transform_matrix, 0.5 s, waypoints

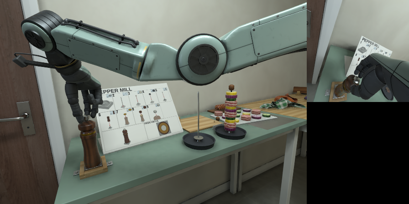R 809 137 202, 0 0 -100, 27 -96 0, 35, tips 20 29 149, 31 83 150, 9 83 150, -13 48 78. Base. Camera 404 488 325, 40 -90 -19, -92 -39 -6
matrix: 0.962 0.271 0.000 0.809 0.271 -0.962 0.000 0.137 0.000 0.000 -1.000 0.202; gripper: 0.035; thumb: 0.020 0.029 0.149; index: 0.031 0.083 0.150; middle: 0.009 0.083 0.150; ring: -0.013 0.048 0.078
base: 0.000 0.000 0.000

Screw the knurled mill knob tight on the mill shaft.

matrix: 0.919 0.395 -0.001 0.809 0.395 -0.919 0.000 0.137 -0.001 0.000 -1.000 0.202; gripper: 0.036; thumb: 0.019 0.029 0.148; index: 0.031 0.084 0.150; ring: -0.013 0.049 0.080
